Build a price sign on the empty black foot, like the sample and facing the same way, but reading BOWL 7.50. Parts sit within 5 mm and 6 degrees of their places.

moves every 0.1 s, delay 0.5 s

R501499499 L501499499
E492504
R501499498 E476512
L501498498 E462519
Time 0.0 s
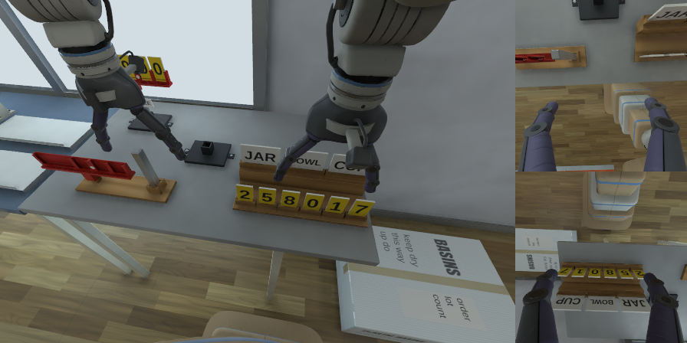C548 R527568306500600500401500516126t500426646i500574647e572490275 L446568325500600500599500484126t500575646i500426647e404488289 E509548

E463519
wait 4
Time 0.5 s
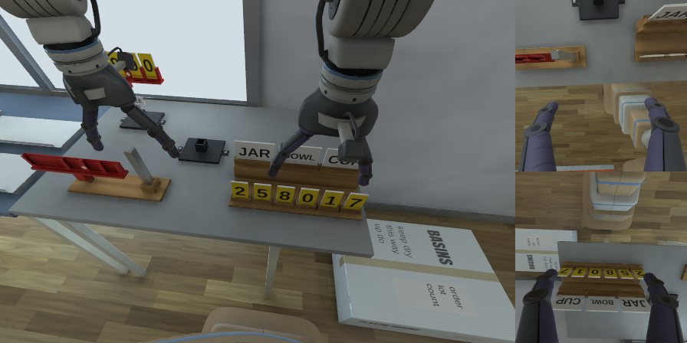C550 R523568308500600500401500511126t500426646i500574647e569490279 L441568322500600500599500489126t500575646i500426647e402488284 E506550

hold
hold
hold
R501497499 L501497499
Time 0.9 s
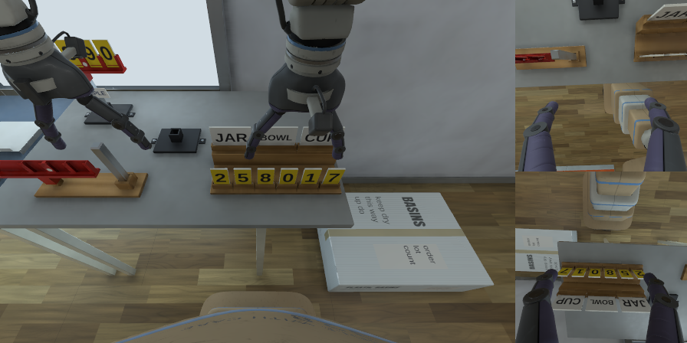C553 R514567311500600500400500500126t500426646i500574647e564489287 L432567316500600500600500500126t500575646i500426647e397487274 E500553

R501492499e500500506 L501491499e498500506
R501484499e500497509 L501484498e496496508
R501478499e499491508 L501478499e497491508
R501473498e498485504 L501472499e499487507
R501473498e498481501 L501472498e499486506
R501475498e498480500 L501475498e500485506
R501478499e498480500 L501478499e501484505
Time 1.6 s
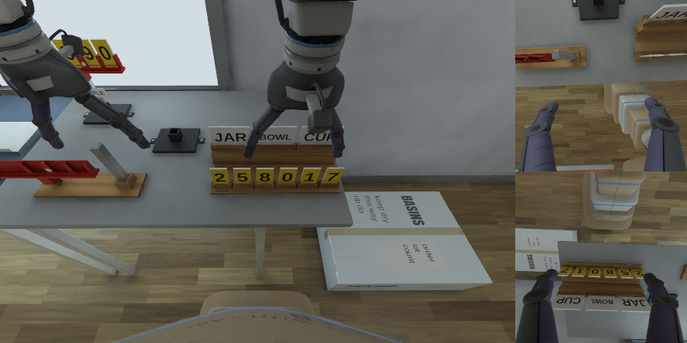C553 R514566311500600500400500500126t500426646i500574647e564489288 L432566316500600500600500500126t500575646i500426647e396487275 E500553

R501478499e498479499 L502478499e502481503
R501479499e499480500 L502479499e502480502
R501478498e499480500 L501478499e502479502
R501478498e499479500 L501477499e502479501
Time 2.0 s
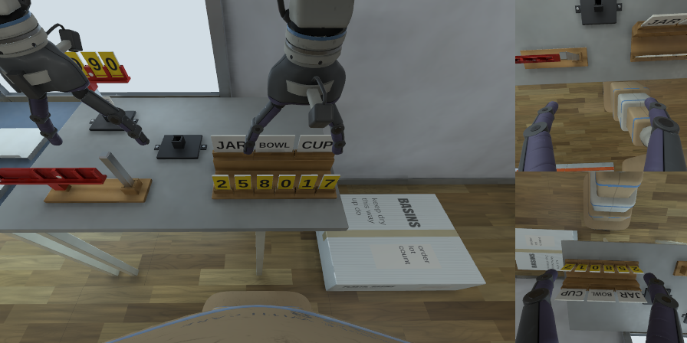C553 R514565312500600500400500500126t500426646i500574647e564492290 L431565317500600500600500500126t500575646i500426647e394491278 E500553

R501479498e499480500 L501479498e501480501
R501484499e500483502 L501484498e500483503
R501492499e500491503 L501491499e500490503
hold
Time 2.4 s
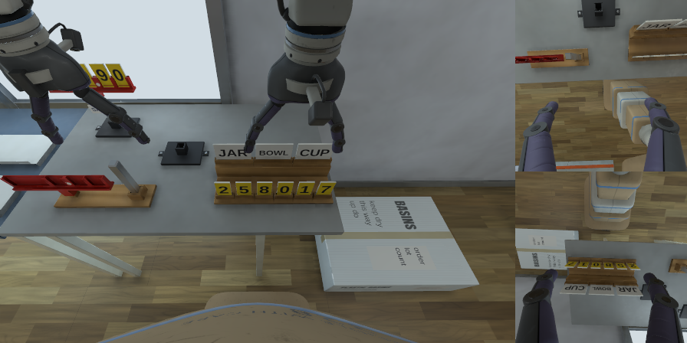C553 R514565312500600500400500500126t500426646i500574647e563492290 L432565317500600500600500500126t500575646i500426647e394492279 E500553

hold
hold
hold
R502498498
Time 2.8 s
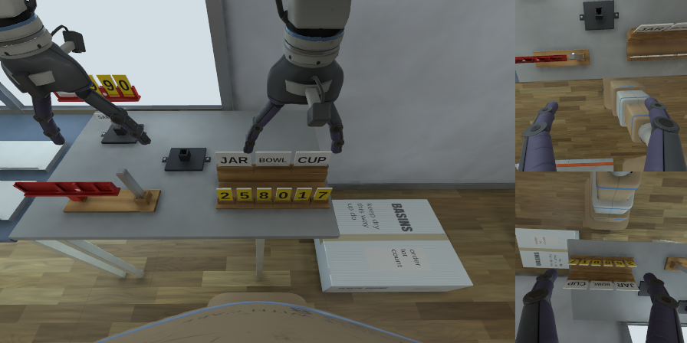C553 R514566313500600500400500500126t500426646i500574647e563493291 L431566318500600500600500500126t500575646i500426647e394493280 E500553

B502503500
B506511500
B511522500
B515531500
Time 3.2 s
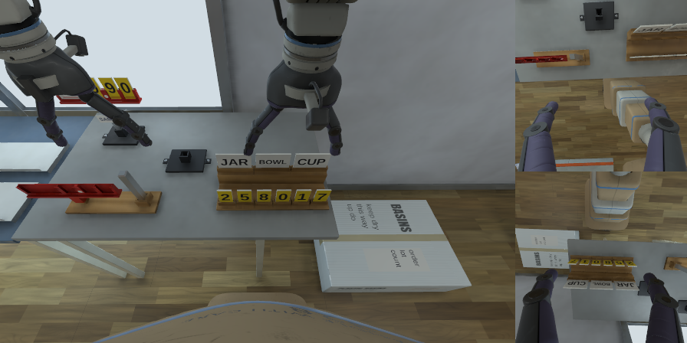C553 R514567313500600500400500500126t500426646i500574647e563494291 L431567318500600500600500500126t500575646i500426647e394493280 E500553

B520540500
B524548500
B527554500
B529558500
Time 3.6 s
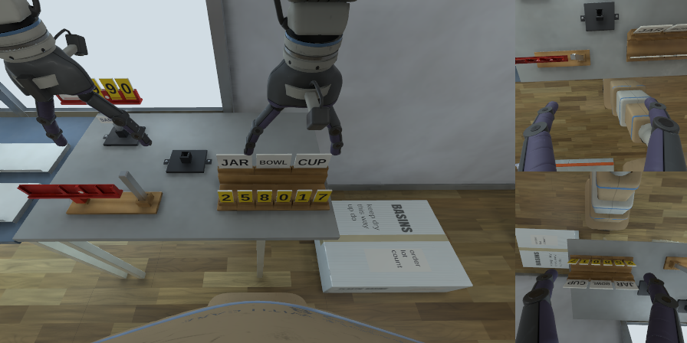C553 R514567313500600500400500500126t500426646i500574647e562494292 L431567318500600500600500500126t500575646i500426647e393493281 E500553

B531560500
B531561501
B529558501
B528555500
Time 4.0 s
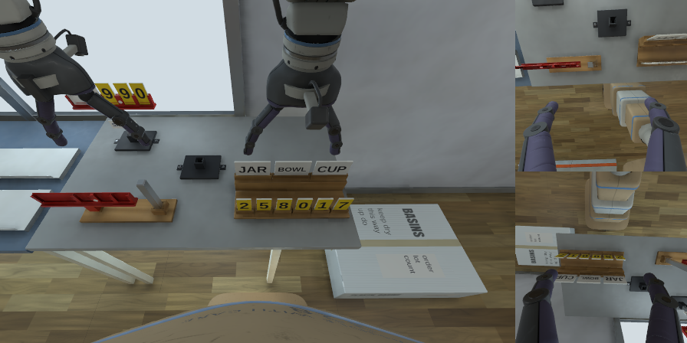C553 R514567313500600500400500500126t500426646i500574647e563494292 L431567318500600500600500500126t500575646i500426647e394493280 E500553

B526551500
B522543500
B517535500
B513526500
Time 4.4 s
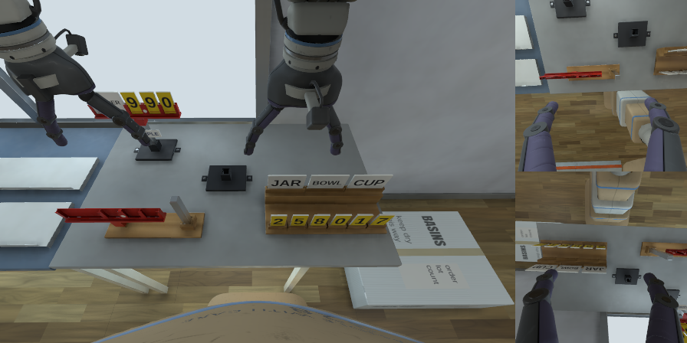C553 R514567313500600500400500500126t500426646i500574647e564494291 L431567318500600500600500500126t500575646i500426647e394493280 E500553

B508516500
hold
hold
hold
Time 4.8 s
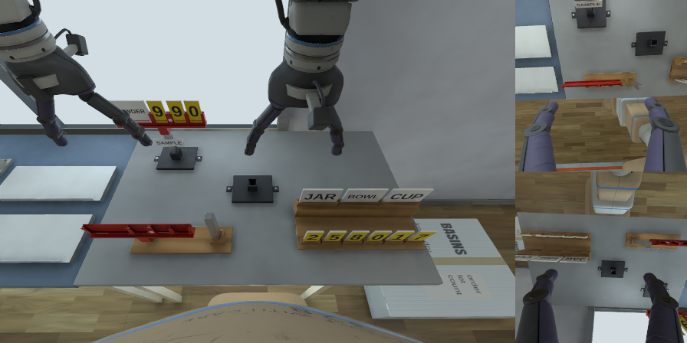C553 R515567312500600500400500500126t500426646i500574647e565493291 L432567318500600500600500500126t500575646i500426647e395493279 E500553

hold
hold
R506503500501496501500t500508500i500492500e510499500 L503502498499496499500t500492500i500508500e503499501
R516506501502491503500t500512500i500488500e524497499 L510505495498491498500t500488500i500512500e505498501
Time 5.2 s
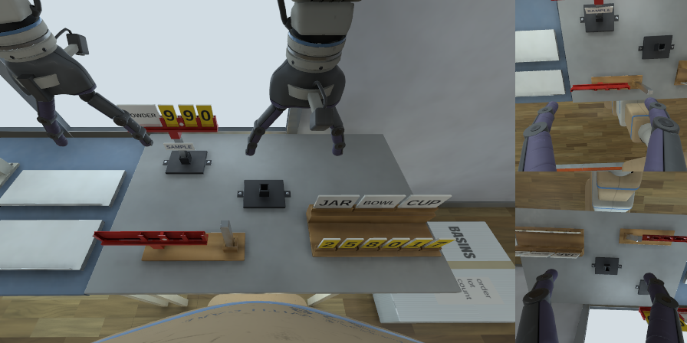C553 R515567312500600500400500500126t500426646i500574647e566493291 L432567318500600500600500500126t500575646i500426647e396493279 E500553

R526509502503487505500t500511500i500489500e535498499 L516507494497487497500t500489500i500511500e505499502
R530512502504484505500t500508499i500490499e539503501 L518509493496485496500t500492500i500511500e503501504
R529513502504484505500t500506500i500489500 L517510493496484495500t500494500i500511500e501503504
R528513503503484505500t500505500i500489500 L516511493496483495500t500495500i500511500e499507505
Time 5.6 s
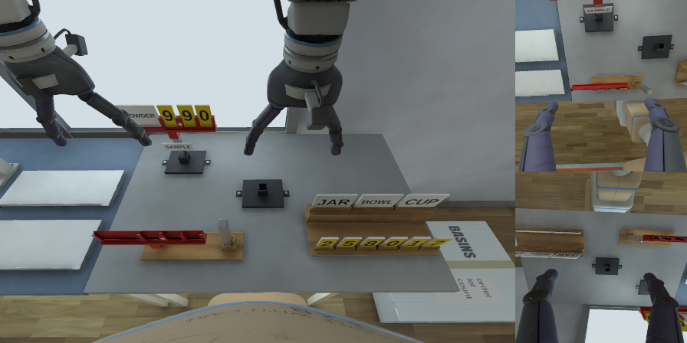C553 R514567313500600500400500500126t500426646i500574647e563493292 L431567318500600500600500500126t500575646i500426647e394493280 E500553

R528513503504483505500t500506500i500488500 L516510493495483495500t500494500i500511500
R529512503504483505500t500507500i500489500 L517510493495483495500t500493500i500511500
R530513503504483505500t500508500i500489500 L517511492496483495500t500493500i500511500
R529513503504483505500t500508500i500488500 L517510493496484495500t500492500i500511500
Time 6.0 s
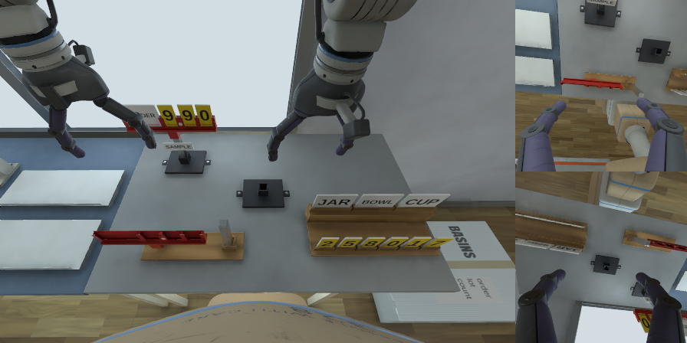C553 R523571314494600504402495482104t500439646i500560647e577493291 L437571316505600496598496517105t500561646i500440647e395493281 E500553

R529513503504483505500t500508500i500488500 L516510493496483495500t500492500i500512500
R529513503504483505500t500508500i500488500 L516511493496483495500t500492500i500512500
R528513503504484505500t500508500i500488500 L516511492495484495500t500492500i500512500
R528513503504483505500t500511500i500487500 L516511492495483495500t500491500i500506500
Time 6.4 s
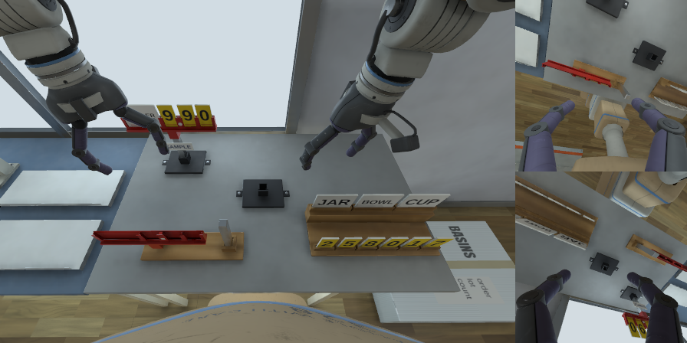C553 R535577316486599507410490458083t500447646i500546647e594498290 L444576314513599491590492542083t500553646i500453647e394496283 E500553

R528513504504483505500t500512500i500489500e524514485 L516511493496483495500t500488500i500505500
R529513504504483505500t500512500i500494500 L516511492496483496500t500488500
R528512504504483505500t500512500i500497500 L516510492496483495500t500496499i500508498
R528513503504483505500t500503499i500495498 L516511492495483495500t500489496i500520493
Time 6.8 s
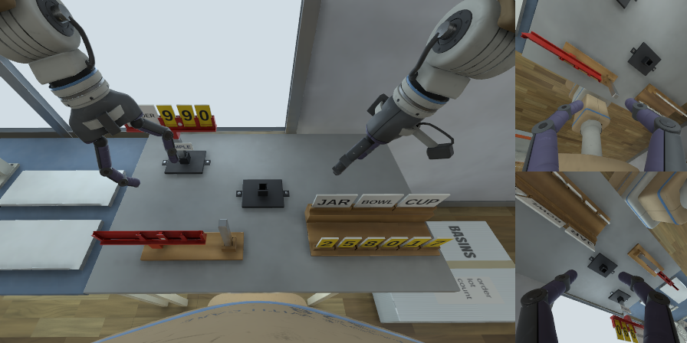C553 R547583318476597508424486436059t500457646i500532647e610506285 L451581311522597490577489563060t500543646i500467647e391502285 E500553

R528513503504483504500t500511496i500481493 L515511493495484495500t500497500i500499500
R528513504505483504500t500504499i500495499 L515511492496484495500
R527513504505483505500t500513496i500486494 L516512492496483495500e499512504
R527513504504483505500t500500502i500510503 L516513492496483495500
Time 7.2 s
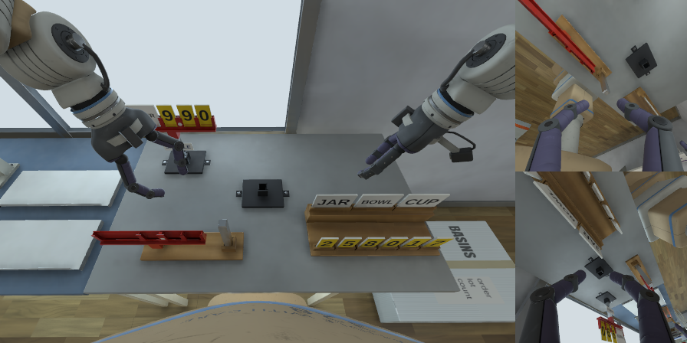C553 R558589320467594506443485419032t500471646i500519647e621513279 L458586308531595490558490581039t500530647i500475647e389508287 E500553

R528516504504483505500 L516515492495483495500
R527521504504483505500i500512504 L515519493495483495500
R523529503504485504500e496516511 L513528493496485496500
R518537502503488503500e495522514 L510535494497488497500
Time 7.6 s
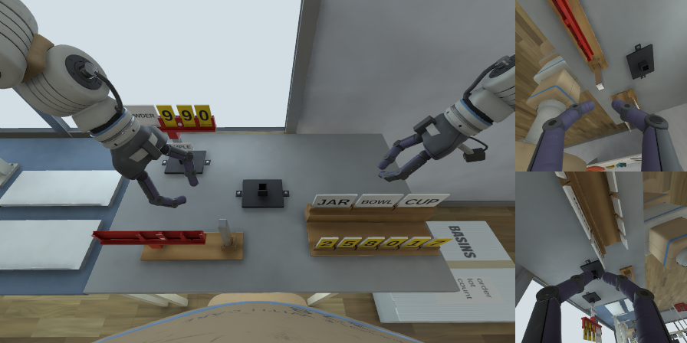C553 R570595322459591502466486407010t500482644i500508643e627519274 L465591306540591492536492593028t500525646i500480646e388515289 E500553

R510535500502494501500 L505534496499494498500
R503528499 L501528498
R499514499 L499515498
R498503499 L499504498
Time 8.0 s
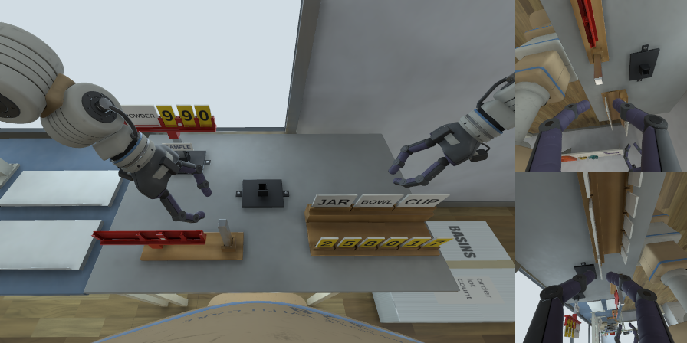C553 R582603324452587495491490401017t500482646i500516646e628523274 L472598303547588497511498599033t500525646i500476647e388521292 E500553

hold
hold
hold
hold
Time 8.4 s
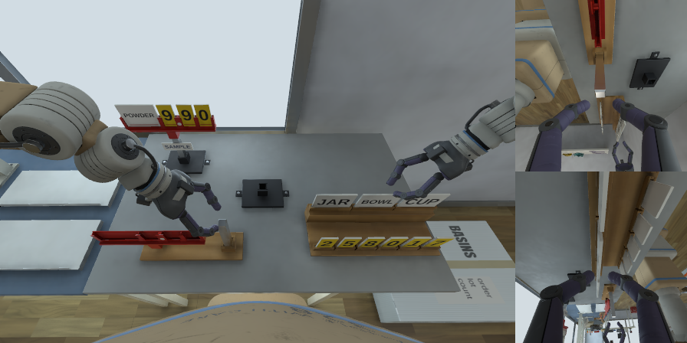C553 R587617324450586492502492400019t500482646i500518646e626530278 L475612302550587499501500600033t500525646i500476647e389531294 E500553

L499498499
R498497498 L498497499
hold
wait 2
L503506499500499500500t500494500i500505500
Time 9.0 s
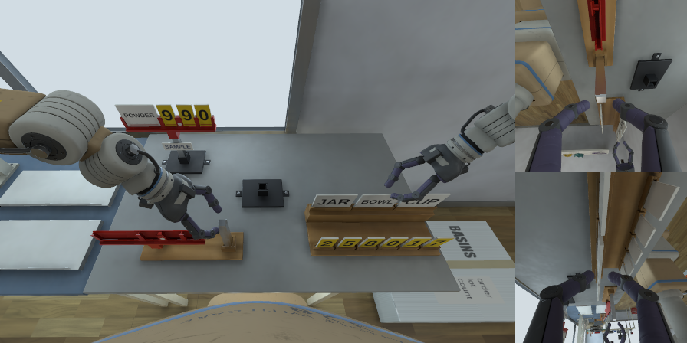C553 R587619325450586493502493400019t500482646i500518646e626531278 L476613302550587500501500600033t500525646i500476647e390533294 E500553

L506513499
L506516498t500494500i500505500
L504516498t500494500i500505500
L501515499t500494500i500505500e503510502
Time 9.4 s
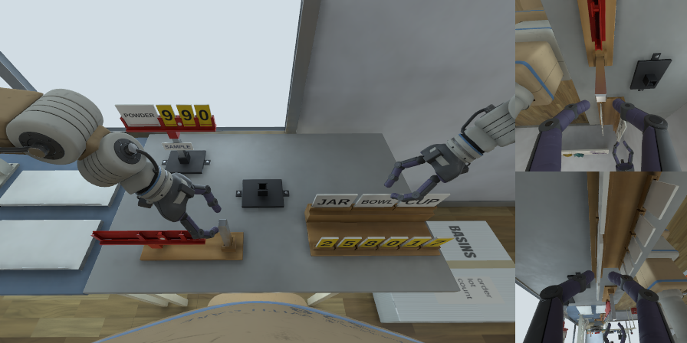C553 R587618324450586493502493400019t500482646i500518646e626531278 L475613302550587500501500600033t500525646i500476647e389532294 E500553

L499513499t500494500i500505500e502508501
L499508499t500495498i500508497e501503501
L499503498t500484492i500525488e500503500
Lt500474485i500538477e500501500
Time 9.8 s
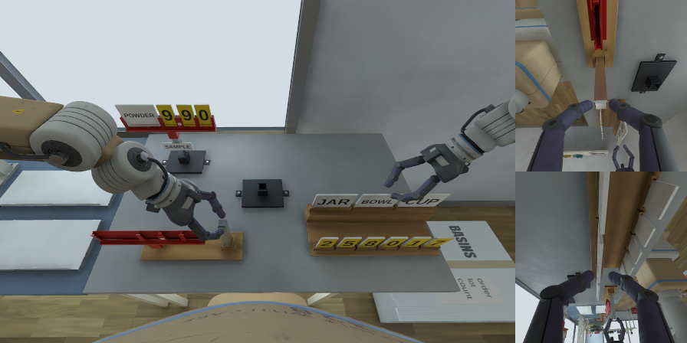C553 R587618324450586493502493400019t500482646i500518646e626531278 L478618301550587500500500600022t500519646i500480647e392536296 E500553

Lt500471483i500541474
Li500541474
L499496499
L499487499
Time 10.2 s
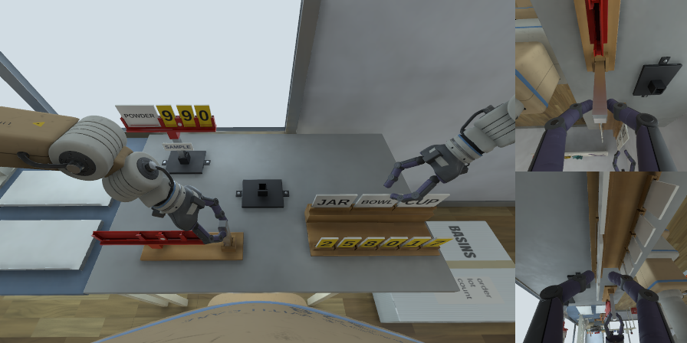C553 R587619324450586493502493400019t500482646i500518646e626531278 L478623302550587500500500600015t500515646i500483647e393540296 E500553

L499475499
L499468499
L500466500
L503467506
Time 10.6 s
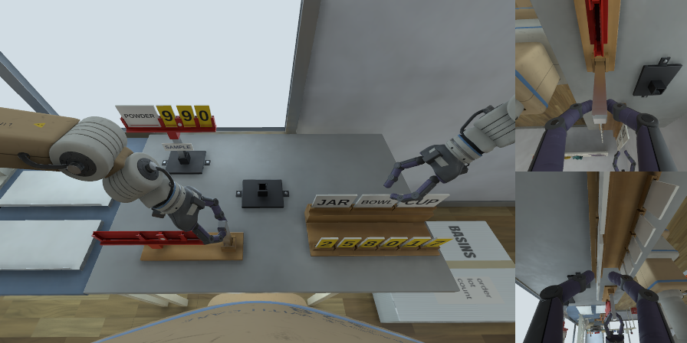C553 R587619324450586493502493400019t500482646i500518646e626531278 L478624301550587500500500600013t500513645i500484646e393540296 E500553

L508471515
R499498499 L516483529e519487509
L522494540e530496514
L526499547e534499515
